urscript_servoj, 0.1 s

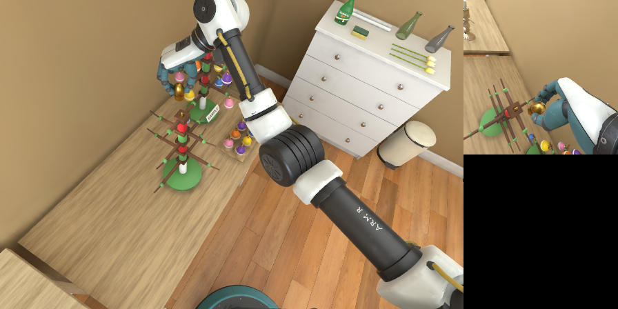R joints 74 27 47 39 -98 -45, 630 -420 434, -1 0 -100, 82 57 -1, 22, tips 15 27 124, 24 64 125, 6 64 126, -10 43 56, -22 42 51. Torso joints 448. Base. Camera 341 -32 904, 13 -52 -84, -86 -48 16
servoj([1.2833, 0.4635, 0.8172, 0.6731, -1.7076, -0.7846])
rq_move(196)
set_thumb([0.015, 0.027, 0.124])
set_index([0.024, 0.064, 0.125])
set_middle([0.006, 0.064, 0.126])
set_ring([-0.010, 0.043, 0.056])
set_little([-0.022, 0.042, 0.051])
set_torso([0.448])
set_base([0.000, 0.000, 0.0000])

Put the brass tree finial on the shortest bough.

servoj([1.2091, 0.4770, 0.9508, 0.7187, -1.7411, -0.7386])
rq_move(234)
set_thumb([0.017, 0.039, 0.121])
set_index([0.023, 0.058, 0.123])
set_middle([0.006, 0.058, 0.124])
set_ring([-0.011, 0.042, 0.056])
set_little([-0.021, 0.042, 0.052])
set_base([0.000, 0.000, -0.0002])
